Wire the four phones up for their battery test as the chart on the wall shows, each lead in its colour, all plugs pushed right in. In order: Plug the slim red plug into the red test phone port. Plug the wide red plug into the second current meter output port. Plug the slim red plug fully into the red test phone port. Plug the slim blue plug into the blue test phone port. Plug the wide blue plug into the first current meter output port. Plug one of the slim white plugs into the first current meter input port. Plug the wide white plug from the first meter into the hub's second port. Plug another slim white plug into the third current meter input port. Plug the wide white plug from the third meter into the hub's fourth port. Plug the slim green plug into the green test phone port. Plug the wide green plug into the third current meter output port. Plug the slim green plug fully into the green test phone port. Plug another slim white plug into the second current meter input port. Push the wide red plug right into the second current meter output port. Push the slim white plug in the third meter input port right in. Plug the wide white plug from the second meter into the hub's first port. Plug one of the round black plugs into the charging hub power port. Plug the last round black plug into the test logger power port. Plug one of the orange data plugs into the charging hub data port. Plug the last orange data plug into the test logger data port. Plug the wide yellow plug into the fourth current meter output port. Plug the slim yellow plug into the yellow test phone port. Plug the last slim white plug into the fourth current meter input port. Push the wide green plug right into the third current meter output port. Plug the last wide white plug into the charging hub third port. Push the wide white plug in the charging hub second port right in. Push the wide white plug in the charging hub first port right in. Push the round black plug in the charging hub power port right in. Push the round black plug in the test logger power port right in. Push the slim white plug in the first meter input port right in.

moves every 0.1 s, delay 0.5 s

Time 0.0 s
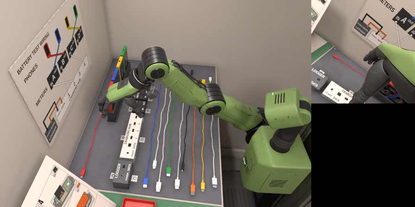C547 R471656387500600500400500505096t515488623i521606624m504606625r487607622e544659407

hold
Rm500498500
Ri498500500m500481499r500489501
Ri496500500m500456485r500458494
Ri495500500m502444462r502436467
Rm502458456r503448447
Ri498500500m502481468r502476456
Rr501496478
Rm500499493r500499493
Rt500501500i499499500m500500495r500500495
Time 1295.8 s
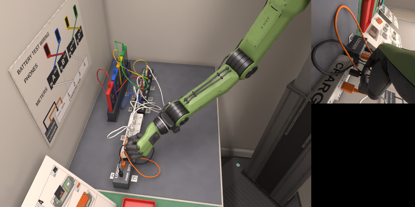C547 R471692379410542513486501401000t516538606i519552609m507545563r490543556e573641433

R501506502t504510495i503490493r500500501
R500503501t503505497i501497496m500501503r500499504
R500501500t503499499i500505498m500497506r500497507
R502500500t502497500i499507499m500499506r500499506
R505498499t502496501i499508500r500499506
R507496498500499500500i499505501m499500503r500500504
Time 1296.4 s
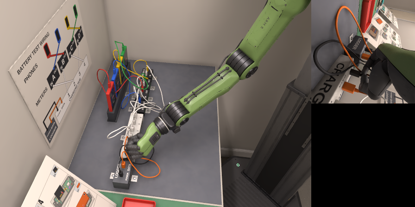C547 R471692379410542513486501401000t515538606i519552609m507545563r490543556e573641433

R510496498i500501500m499500502r500499503
R511497499m500500502
R507498500i500499500m500500502
Rm500500502
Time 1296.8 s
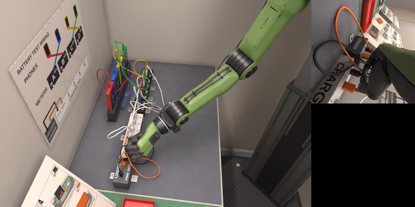C547 R471692379411543513486502401000t517537605i519556607m507543568r490541562e574641433

R500500499500500500500m500500502
Rm500501502
R501499499
R507494497500499500500
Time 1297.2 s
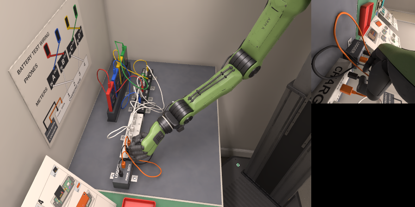C547 R475691378411543512487502401003t518534607i518560608m506543571r490540566e577642435

R515488494
R518483486500498500500
R517481478500498500500
R511485469500498500500
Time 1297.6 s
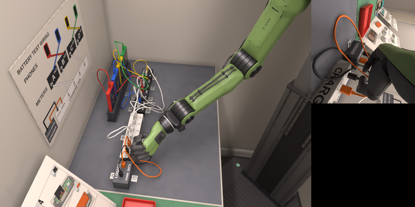C547 R476691378411544512487502401003t518534607i518560608m506543573r490540566e578642435

R503491464500498500500
R494500464500498500500
R487507468
R483512478
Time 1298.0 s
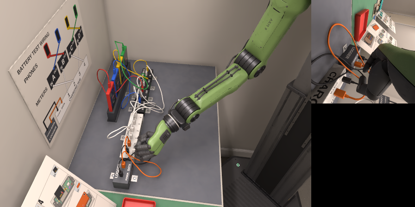C547 R481686375411544510489502401003t518534607i518560608m506544574r490540566e582643435

R480514487
R480513494
R482509499500501501500
R489504501
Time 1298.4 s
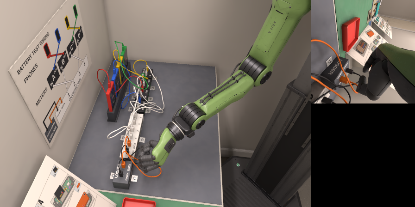C547 R482682361410544507493502400003t518534607i518560608m506544574r490540566e583643425

R496501500
hold
hold
R498499500
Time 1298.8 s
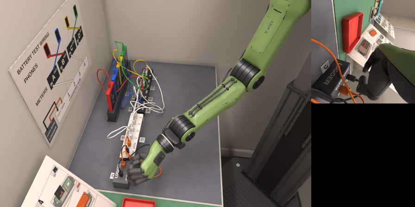C547 R474688355410544507493502400003t518534607i518560608m506544574r490540566e573640417

R495500501
R493499502500501500500
R492499501
R494500501
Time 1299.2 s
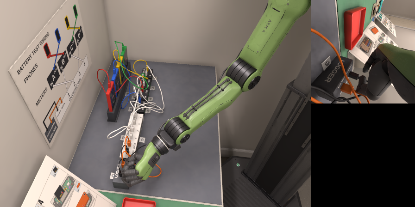C547 R471689355410543508492502400003t518534607i518560608m506544574r490540566e570639416

R496501500
Rt500501500
R499500500
hold
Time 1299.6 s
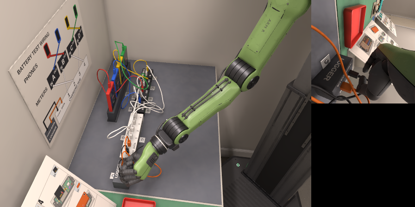C547 R469689355410543508491502400003t518534607i518560608m506544574r490540566e568639415

hold
Rt499503500i500496500
Rt500504500i501495500
Ri501495500
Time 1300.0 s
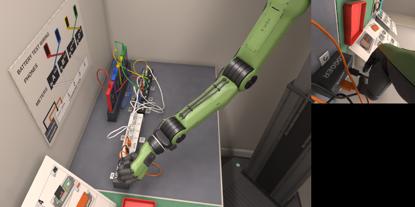C547 R467689356410543509491502400003t518534607i518560608m506544574r490540566e567638415

Ri501495500
Ri500495500
Rt500503499i500499500
Rt499501498i500497498
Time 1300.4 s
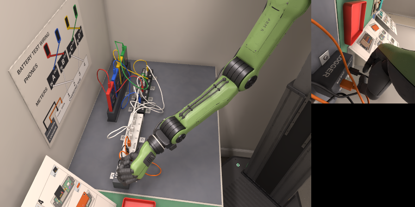C547 R467689356410543509491502400001t518535607i518558608m506544574r490540566e567638415

Rt500504497i501495497m500500498r500500498
Rm500500497
Rm500500497r500500497
Rt500505498m500500497r500500497
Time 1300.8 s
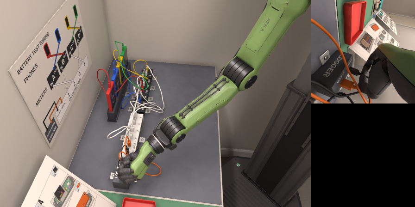C547 R467689356410543509491502400000t518537607i519553608m506544574r490540566e567638415

Ri501495497m500500497r500500497
R500501499t500506497m500500497r500500497
R500502498t500507497i501494497m500500497r500500497
R500503498t500508496i501494496m500500497
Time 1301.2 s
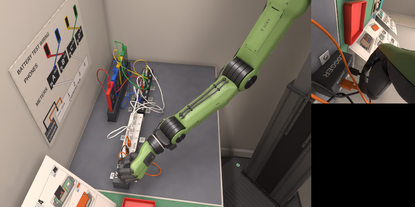C547 R467689356410543509491502400000t518537606i519552607m506544572r490540564e567638415

R500504498t501508496i502493496m500500497r500501498
R501505499t501509495i502492495m500500497
R501506499t501510495m500501498r500501499
Ri498491494r500501499
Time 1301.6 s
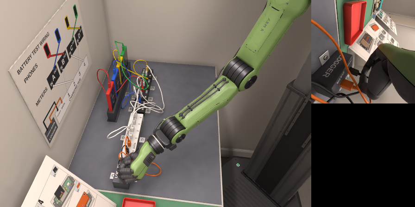C547 R467689356410543509491501400000t518537606i519551607m507544568r490540560e567638415

Rt503510495i502490494
Rt503511494i502490493m500500499r500501499
Rr500501499
R502505501
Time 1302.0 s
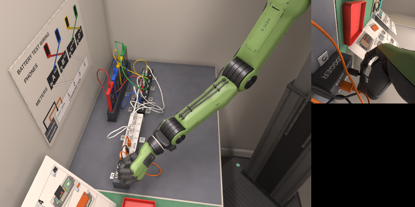C547 R467689355410542509491501400000t517538606i521552608m507544565r490541558e566637414

hold
R503506501r500501499
R503506501
R504507502
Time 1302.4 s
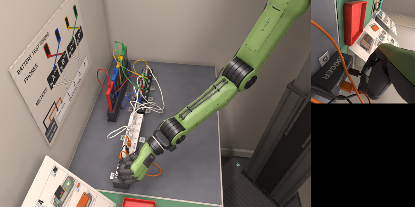C547 R467689355410542509491501400000t516538606i519551608m507545564r490542557e566637414

R503508502
R503509502
R503511502
R503512503
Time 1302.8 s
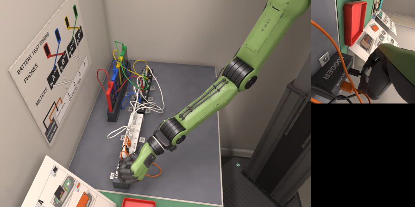C547 R467689355410542509491501400000t516538606i520551608m507545563r490543556e566637414

hold
hold
R502508501t504511495
R501504500t503507497i501494495m500500502r500499502
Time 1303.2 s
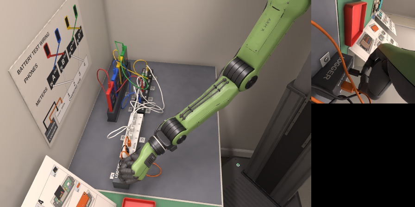C547 R468689355410542508491501400000t516538605i520551608m507545563r490544556e566638414

R501502499t503501499i500502498m500499507r500497506
R502500499t502497501i499507500m500500508r500498506
R504499499t502496501i499508500m500499504r500497507
R507497499500499500500t501496501i499507501m500500502r500499505
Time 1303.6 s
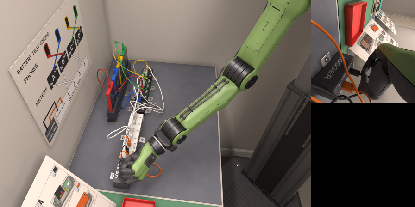C547 R468689355410542508491501400000t515538605i519552608m507545563r490544556e566638414

R512496498i499503500m499500502
R515496498500499500500t500499500
R510498499i500499500m500500502r500500501
Rm500500502
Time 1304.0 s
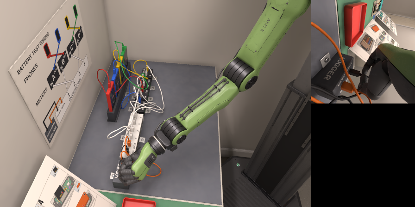C547 R468689355410543509491502400000t517537606i519556607m507544570r490541561e567638414

R500500500
Rt500501500m500500502
R501499500500500500500
R507495500
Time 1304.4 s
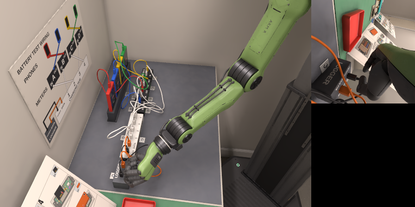C547 R473688354410543507493502400003t518534606i518561608m506544572r490540565e572640416

R515491501501499500500
R524485507501499501500
R530479515500499501500
R532482526501500501500
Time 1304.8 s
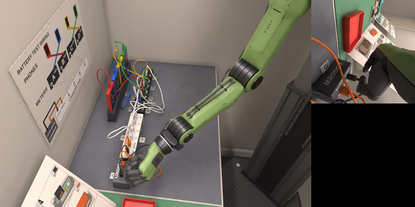C547 R474688354410543507493502400003t518534606i518560608m506544574r490540566e572640416

R528488534501500501500
R519495535
R511499530500501501500
R508500526500500501500
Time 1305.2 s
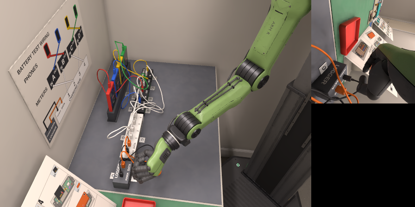C547 R481683356410543506494502400002t518535606i518560608m506544574r490540566e579642419

R508500525501500501500
R507500526501500501500
R505501527
R504502527500499501500
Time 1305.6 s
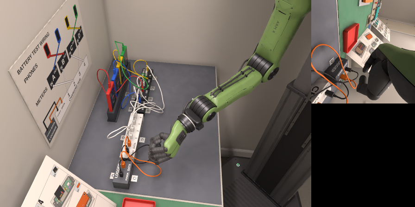C547 R492678369409542507494503400002t518535606i518560608m506544574r490540566e592644433

R505502528
R505504536500498501500
R505507545500497500500
R504509548500496500500
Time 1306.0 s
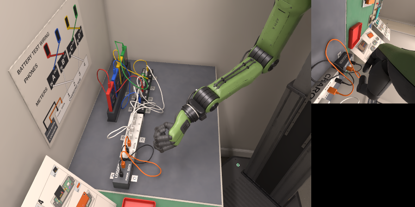C547 R495678380409541507494504400002t518535606i518560608m506544574r490540566e596643444

R502510546501496499500
R500512541501496499500
R499511535501496499500
R498509527501497500500
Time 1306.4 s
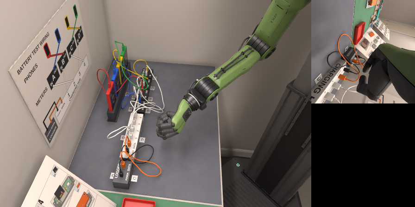C547 R498680395408540505496504400002t518535606i518560608m506544574r490540566e596640458

R498507520500498500500
R499505512500498500500
R500503507501499501500
hold
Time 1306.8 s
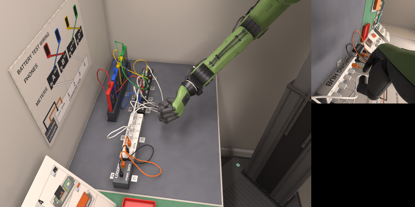C547 R499684414409541499503504400002t518535606i518560608m506544574r490540566e593630478

hold
hold
R501500508500499498500
R501500516499499497500
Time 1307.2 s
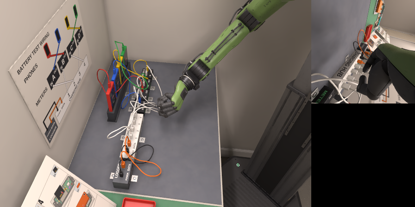C547 R499686421409541496506505400002t518535606i518560608m506544574r490540566e590625484

R497501518499499496500
R491502516499501497500
R484503511499503499500
R479505506500505500500
R477507504500506501500
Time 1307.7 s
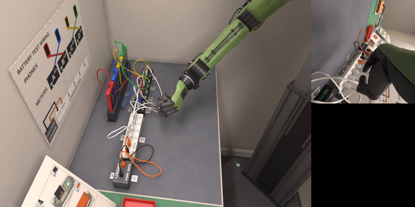C547 R499687423409542496507505400002t518535606i518560608m506544574r490540566e589624485

R477509503499506501500
R479509504499506501500
R481507505499505501500
R488504504
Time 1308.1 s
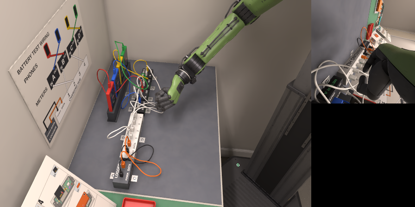C547 R495687430411545496506503400002t518535606i518560608m506544574r490540566e585621488

R496501501500501500500
hold
hold
R498500499503502499500
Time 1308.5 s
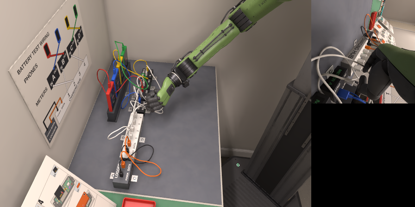C547 R486691432410544503497502400002t518535606i518560608m506544574r490540566e581625482

R495500499505503498500
R493500499506504498500
R494501501506504498500
R494501501506504498500
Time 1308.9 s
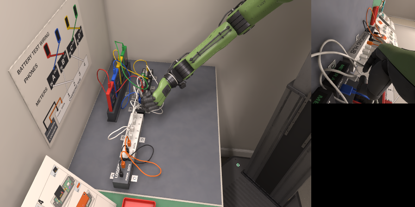C547 R483692433410544505495502400002t518535606i518560608m506544574r490540566e580626480

R494501502506504498500
R495500502504503498500
R496500502
R497501501
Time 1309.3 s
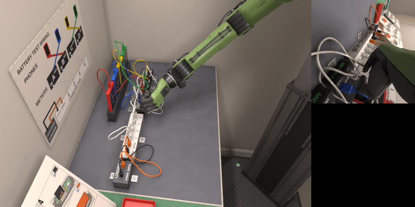C547 R481692433411545512491508401002t518535606i518560608m506544574r490540566e579626479

R499501500500500500500
hold
hold
hold
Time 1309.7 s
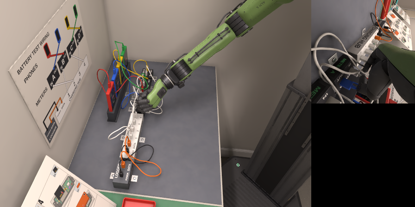C547 R479692434414546520486516402002t518535606i518560608m506544574r490540566e578627478

hold
R500500501t500499500
hold
Ri500500501
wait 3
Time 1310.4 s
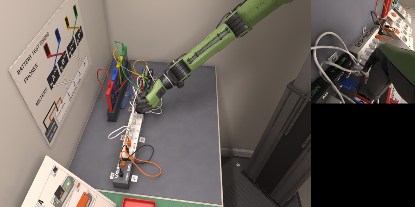C547 R478692434414546520485516402002t517535606i518560608m506544574r490540566e577627478

R499500499
R498500499
R498500498500500500500i500499499
R498500498t500501500
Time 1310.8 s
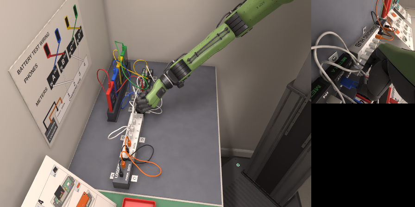C547 R478692435414546520485516402003t517534606i518560608m506544574r490540566e577627478

hold
R499499499500500500500
hold
Rt500501500
R500500500
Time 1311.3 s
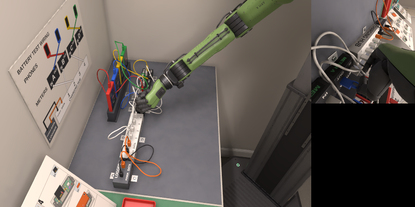C547 R478692434414546521485516402003t517534606i518560608m506544574r490540566e577627477

R501500499
R502500498i500501500
R503501497
R503501497
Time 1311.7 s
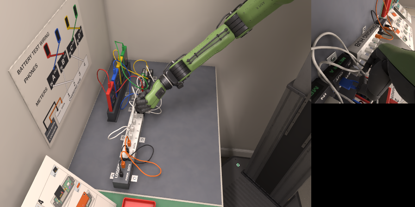C547 R477692434414546521485516402002t518534606i518559607m506544574r490540566e577628477

R502501497
hold
hold
R500500499
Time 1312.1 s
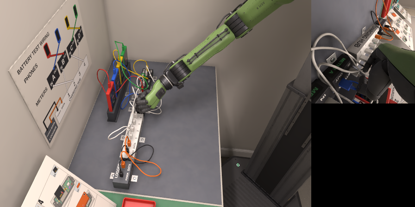C547 R478692433414546521485516402002t518534607i518560607m506544574r490540566e577628477

hold
hold
R501499501
R501498502500500500500
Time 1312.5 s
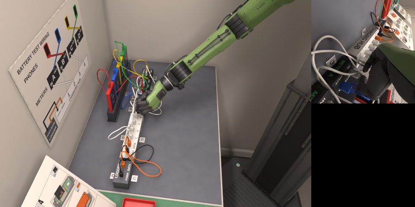C547 R479693432414546521485516402002t518534606i518560607m506544574r490540566e578628476

R500497503
R499498503
R499499503
R499500503
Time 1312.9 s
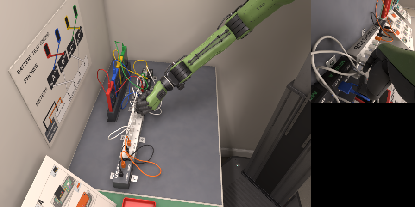C547 R479693432414546521485516402002t517534606i518560607m506544574r490540566e578628476

R499500502
hold
Ri500499500
hold
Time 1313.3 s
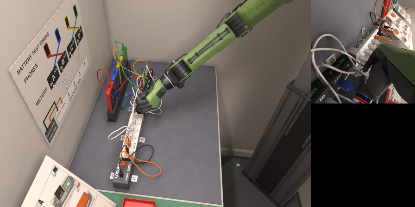C547 R478692433414546520485516402002t518535606i518560607m506544574r490540566e578627477

Rt500503500i500496500
Rt500504500i500495500
hold
Ri501495500
Rt500501500i501495500
Rt500502500i501495500
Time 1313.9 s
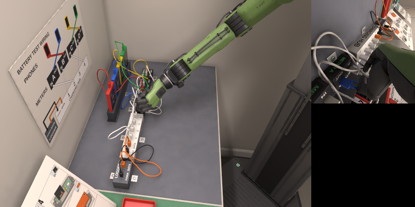C547 R478692434414546520485516402002t518535606i518560608m506544574r490540566e577627478

Rt500504500i501495499
Rt500505499i500495498
Rt500501499i500499499
Rt501506496i501494496m500500499r500501499
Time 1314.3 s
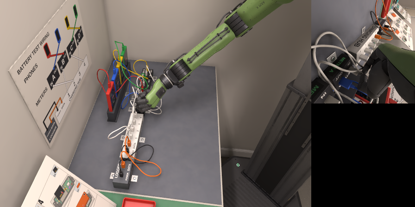C547 R478692434414546520485516402000t518538607i519555608m506544574r490540566e577627478

Rm500500497r500501498
Rr500500497
Rr500500497
Rt500504497i500497498r500500499
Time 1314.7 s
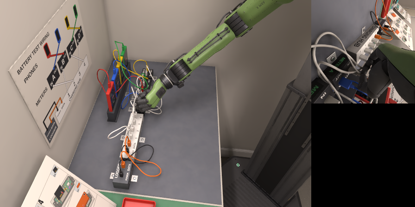C547 R478692434414546520485516402000t517538608i519552609m506544574r490540566e577627478

Rt500501498i500502499m500500501r500500501
Rt500497499i499506500m500500502r500500503
Ri499507500r500500503
Rt500496500i499506500m500500502r500500502
